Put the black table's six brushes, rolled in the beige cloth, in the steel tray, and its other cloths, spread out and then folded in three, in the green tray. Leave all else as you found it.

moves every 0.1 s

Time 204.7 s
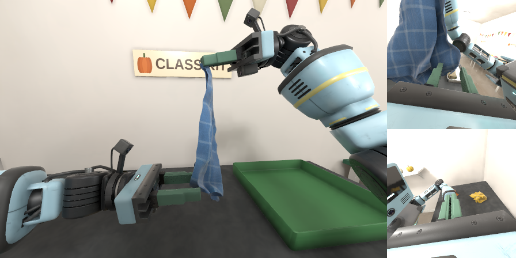C512 R504480328404520481480500598002e579526292 L502540306600493500500500400041e384535263 E494512

hold
hold
hold
hold
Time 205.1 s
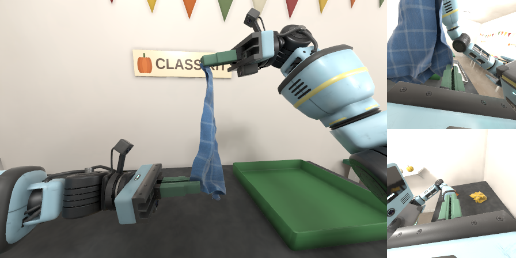C512 R504480328404520481480500598002e579526292 L503540306600493500500500400002e384535263 E494512

hold
hold
hold
hold
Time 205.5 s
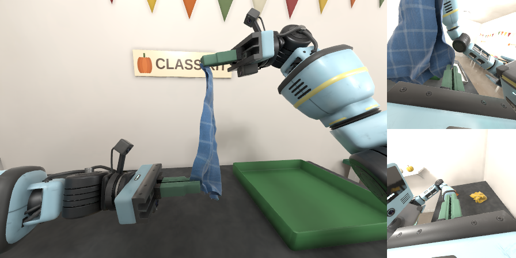C512 R504480328404520481480500598002e579526292 L503540306600493500500500400002e384535263 E494512

hold
R501501500 L496498501500500501500
R503502500 L490496503500499502500
R505503501 L484492505500499505500
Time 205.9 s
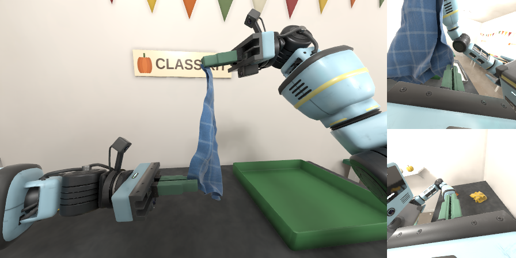C512 R504480328404520481480500598002e579526292 L501539306600495501501500400002e383533261 E494512

R506504501500501500500 L479489506500498507500
R508505501 L475487508500498508500
R509506502500501500500 L473486509499498508500e492484483
R508507502500501500500 L474486510499498509500e493490486
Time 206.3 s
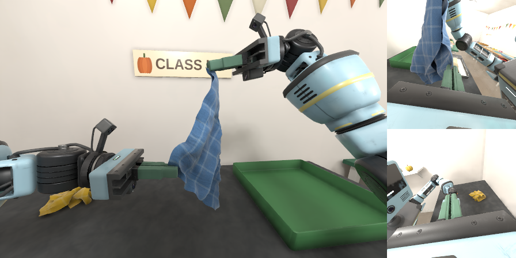C512 R508482328404520482482500598002e582528292 L490533310600506503503500400002e380525254 E494512

R507508502500501499500 L476487510500498509500e495492489
R507509503500501499500 L478487510500498508500e498491492
R507512503500501498500 L479487511499499508500e500492495
R506516505500501498500 L480486514499499508500e502495499
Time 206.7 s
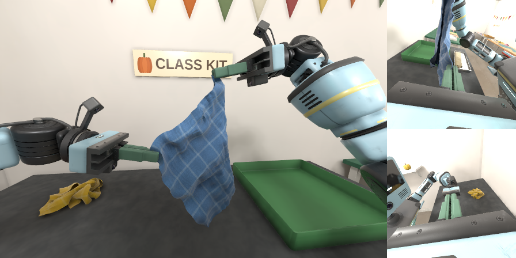C512 R511486329404522484483500599002e586531292 L480528314598519505506500400002e379521250 E494512

R506519507500501497500 L480485516500499509500e504496502
R506522508500502497500 L479484516500498509500e505496504
R506523507501502497500 L479484516499498509500e507496506
R506524509501502496500 L479485517499499509500e510497509
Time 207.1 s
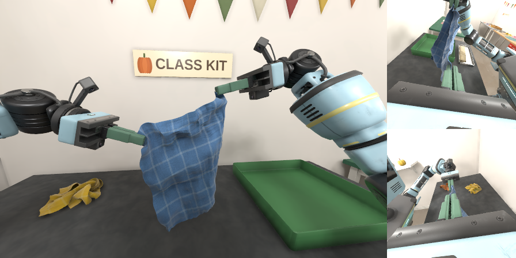C512 R513496332404526486486500599002e590537292 L470521321594532507508500400002e381519252 E494512

R506524509500502496500 L480485517499499509500e512498511
R505524509500501496500 L482486516499498508500e512498511
R505522508501501497500 L484487515500499507500e514496511
R504519507500501497500 L486489513500499506500e514496512
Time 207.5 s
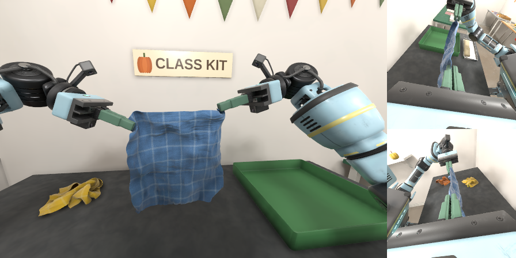C512 R516506336406531489488500599002e592541292 L462514328589544508509500400002e387518257 E494512

R504516506500502498500 L489491510500499506500e512499510
R502511504500501498500 L492493507500499504500e509500508
R502507503 L495496505500499502500e506499506
R500503501 L497498502e502500503
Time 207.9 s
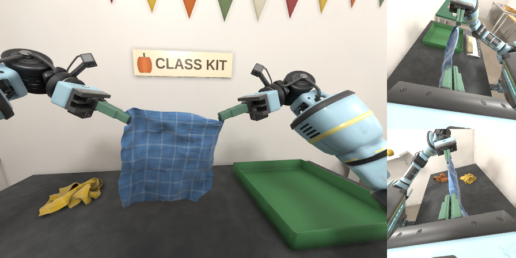C512 R517511338407534490489501599002e593543292 L458511332586550509510500401002e391518260 E494512

hold
hold
R501499500 L500500500500500500500
E501501
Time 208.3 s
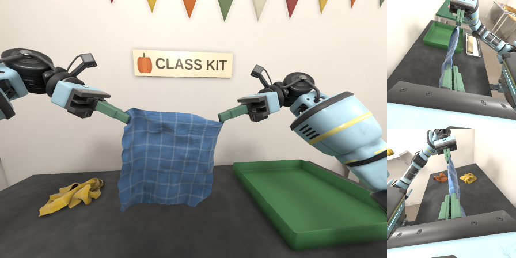C512 R517512338407534490489501599002e594544292 L458512332586550509510500401002e391518261 E494512

E506514
E515536
E522555
E522555
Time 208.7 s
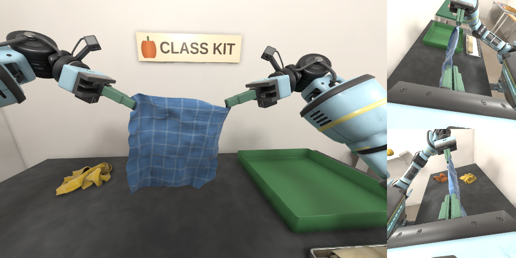C519 R522509337406534495494501600002e597541287 L464509334587550505505500400002e393515266 E497518

E515537
hold
hold
hold
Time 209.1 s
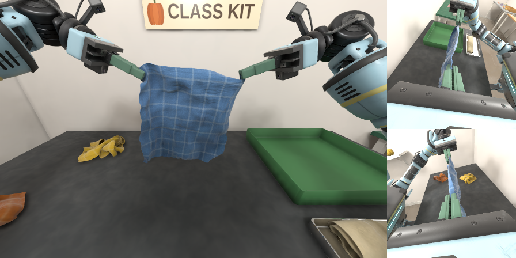C526 R528506336406534500500501600002e600538282 L469506336587550500500500400002e395512272 E500526

hold
hold
hold
hold
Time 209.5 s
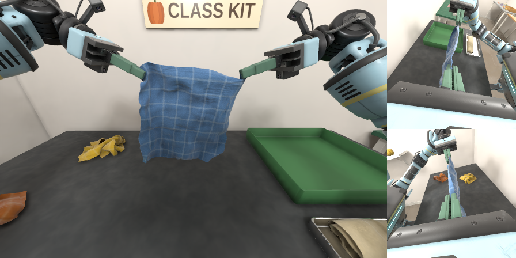C526 R528506336406534500500501600002e600538282 L470506336587550500500500400002e395512272 E500526

hold
hold
hold
hold
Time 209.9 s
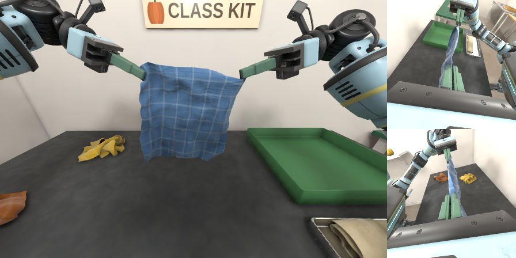C526 R528506336406534500500501600002e600538282 L470506336587550500500500400002e395512272 E500526

hold
hold
hold
hold
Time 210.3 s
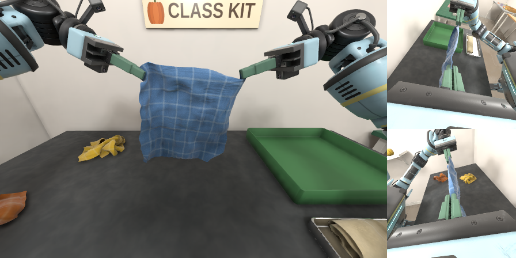C526 R528506336406534500500501600002e600538282 L470506336587550500500500400002e395512272 E500526

hold
hold
hold
Re506493496
Re511487492
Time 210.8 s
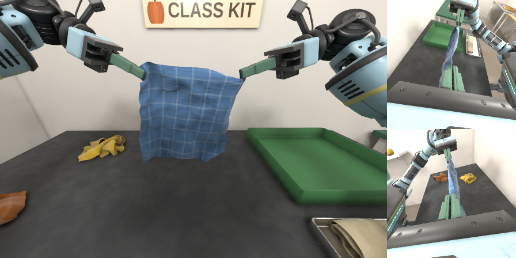C526 R528505336406534499500501600002e601536281 L469505336587550500500500400002e395512272 E500526

Re512485490 L500499500
Re511486491
Re509487491
Re509485490
